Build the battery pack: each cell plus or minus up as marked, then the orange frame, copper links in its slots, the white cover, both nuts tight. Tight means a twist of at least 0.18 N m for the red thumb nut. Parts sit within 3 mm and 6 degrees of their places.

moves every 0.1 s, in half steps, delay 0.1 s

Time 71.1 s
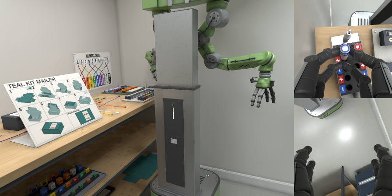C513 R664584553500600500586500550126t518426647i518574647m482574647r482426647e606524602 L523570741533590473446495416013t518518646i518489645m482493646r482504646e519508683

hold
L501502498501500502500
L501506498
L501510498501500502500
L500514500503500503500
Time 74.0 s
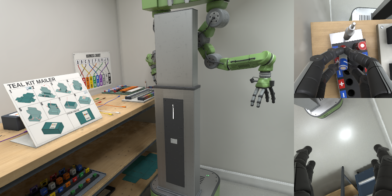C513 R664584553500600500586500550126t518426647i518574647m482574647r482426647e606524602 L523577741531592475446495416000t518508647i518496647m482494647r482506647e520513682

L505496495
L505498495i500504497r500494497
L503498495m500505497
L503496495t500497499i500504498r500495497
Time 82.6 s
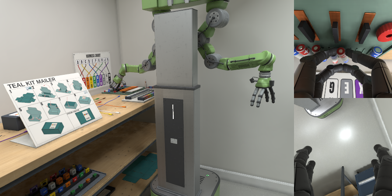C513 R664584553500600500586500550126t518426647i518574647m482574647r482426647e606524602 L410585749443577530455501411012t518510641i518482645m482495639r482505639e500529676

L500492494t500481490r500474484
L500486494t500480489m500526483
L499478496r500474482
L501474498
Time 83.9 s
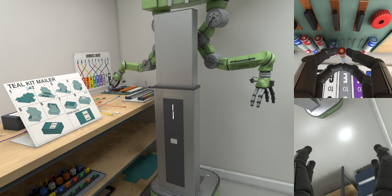C513 R664584553500600500586500550126t518426647i518574647m482574647r482426647e606524602 L409577748443577530454500411011t518511643i518484645m482495641r482505641e501528676

L513438499497500495500
L532428504495500486500
L549426509492498477500
L565430513489498470500
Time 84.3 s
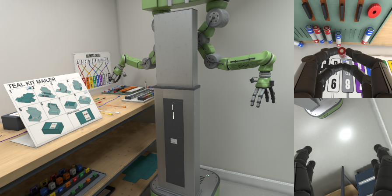C513 R664584553500600500586500550126t518426647i518574647m482574647r482426647e606524602 L416563749450582527455502411011t518511643i518484645m482495641r482505641e500524678

L575438514489498464500
L582454512488498461500
L585466508488498461500t501477486i500538477
L588476505488498461500
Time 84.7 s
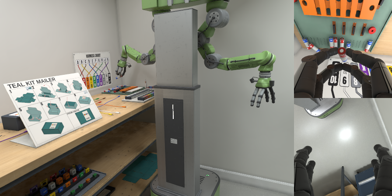C513 R664584553500600500586500550126t518426647i518574647m482574647r482426647e606524602 L433553752473594519457506410011t518511643i518484645m482495641r482505641e499515683

L588480503486498461500
L589486501486500461500
L592490498488498460500
L595492495488498460500
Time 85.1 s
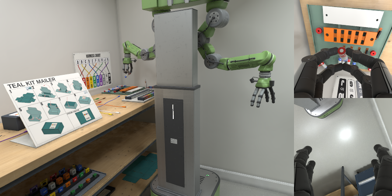C513 R664584553500600500586500550126t518426647i518574647m482574647r482426647e606524602 L453550752500600510461509409011t519511642i518484645m482495641r482505641e499507687

L595492493486498461500
L596494489486498461500
L599498487488498460500
L602502484488498460500
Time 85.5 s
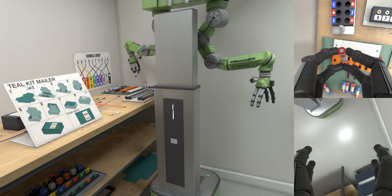C513 R664584553500600500586500550126t518426647i518574647m482574647r482426647e606524602 L472549750524597502464511407011t519511642i518484645m482495641r482505641e501500687

L602506482486498461500e514482495
Re500500500 L603514480486498461500e516496494
L603522478488498461500e517510490
L602536476489498464500e520526487
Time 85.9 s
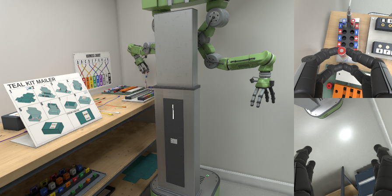C513 R664584553500600500586500550126t518426647i518574647m482574647r482426647e606523602 L494551747549587494469512406011t519511642i518484645m482495641r482505641e504496686

L594544474489498466500e518532486
L581552476489498470500
L563556482492498477500i500538478
L536554489497500487500
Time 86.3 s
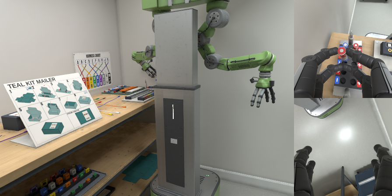C513 R664584553500600500586500550126t518426647i518574647m482574647r482426647e606524602 L515562742569572488473511404011t519511642i518484645m482495641r482505641e509504683

L514550493500500494500
L502538499
L501526498
hold
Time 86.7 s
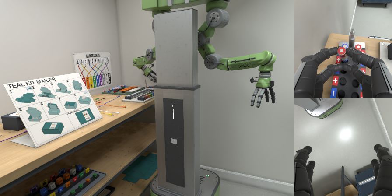C513 R664584553500600500586500550126t518426647i518574647m482574647r482426647e606524602 L517570741571570488473511404011t519511642i518484646m482495641r482505641e509509683

Lt499477485i501538478
L501498498
hold
L501500498
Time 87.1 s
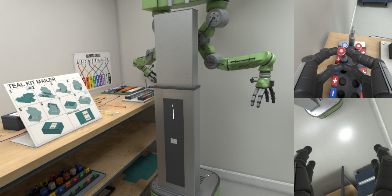C513 R664584553500600500586500550126t518426647i518574647m482574647r482426647e606524602 L517571741571570488473511404011t518510642i518483646m482495641r482505641e509510683

L501502498
L499506498502500499500
L499510498505500497500
L499512498505500497500
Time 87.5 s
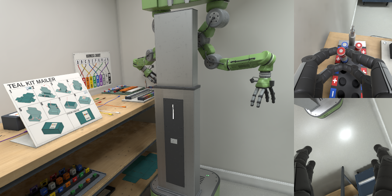C513 R664584553500600500586500550126t518426647i518574647m482574647r482426647e606524602 L517572741571569489473513404011t518510642i518483646m482495641r482505641e509510683

L501516498
L501518498
L501518498
L500518500
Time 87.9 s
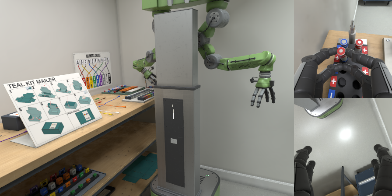C513 R664584553500600500586500550126t518426647i518574647m482574647r482426647e606524602 L517576741572569490473514405011t518510642i518483646m482495641r482505641e509513682

L500516500
L501510498
L501504498
hold
